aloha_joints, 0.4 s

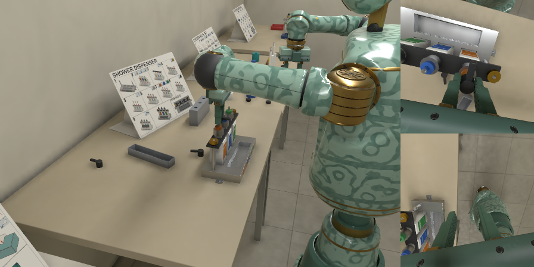R joints 99 77 -86 128 -124 116 72, 355 -335 270, 1 0 -100, -86 -51 -1, 37. L joints 99 10 -102 83 124 -95 114, 482 9 198, 0 0 -100, -24 97 0, 23. Torso joints 381. Base. Camera -77 1041 730, 47 -76 -45, -85 -53 0
[1.731, 0.180, -1.782, 1.444, 2.165, -1.654, 1.987, 0.21, 1.723, 1.348, -1.503, 2.233, -2.169, 2.033, 1.250, 0.34, 0.381, 0.000, 0.000, 0.000]

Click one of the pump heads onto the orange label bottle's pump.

[1.710, 0.175, -1.787, 1.434, 2.142, -1.639, 1.979, 0.00, 1.723, 1.347, -1.504, 2.232, -2.169, 2.033, 1.249, 0.34, 0.381, 0.000, 0.000, 0.000]
